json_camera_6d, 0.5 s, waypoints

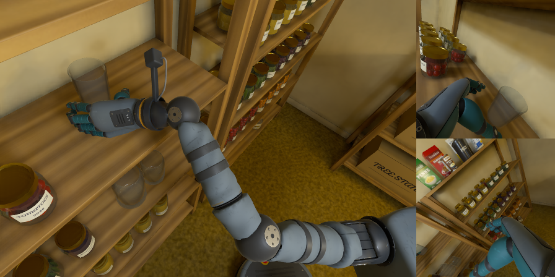R 576 -115 559, -96 18 20, 3 -66 75, 96, tips 15 -12 123, 21 106 124, 4 106 125, -13 107 122, -28 104 102. L -238 -85 556, -53 -34 78, 83 -37 41, 96, tips 15 12 123, 21 -106 124, 4 -107 125, -12 -107 121, -29 -105 102. Camera 1708, 14 -57 -81
{"right": {"position": [0.576, -0.115, 0.559], "rotation": [-0.271, -0.730, -0.627, 0.034, -0.658, 0.752], "gripper": 0.096, "thumb": [0.015, -0.012, 0.123], "index": [0.021, 0.106, 0.124], "middle": [0.004, 0.106, 0.125], "ring": [-0.013, 0.107, 0.122], "little": [-0.028, 0.104, 0.102]}, "left": {"position": [-0.238, -0.085, 0.556], "rotation": [-0.151, -0.863, -0.483, 0.835, -0.373, 0.405], "gripper": 0.096, "thumb": [0.015, 0.012, 0.123], "index": [0.021, -0.106, 0.124], "middle": [0.004, -0.107, 0.125], "ring": [-0.012, -0.107, 0.121], "little": [-0.029, -0.105, 0.102]}}

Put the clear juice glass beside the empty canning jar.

{"right": {"position": [0.577, -0.115, 0.559], "rotation": [-0.270, -0.730, -0.628, 0.033, -0.659, 0.752], "gripper": 0.096, "thumb": [0.015, -0.012, 0.123], "index": [0.021, 0.106, 0.124], "middle": [0.004, 0.106, 0.125], "ring": [-0.013, 0.107, 0.122], "little": [-0.028, 0.104, 0.102]}, "left": {"position": [-0.269, -0.133, 0.578], "rotation": [-0.044, -0.781, -0.624, 0.841, -0.366, 0.398], "gripper": 0.096, "thumb": [0.015, 0.010, 0.123], "index": [0.021, -0.103, 0.125], "middle": [0.004, -0.104, 0.125], "ring": [-0.012, -0.104, 0.121], "little": [-0.028, -0.104, 0.102]}}
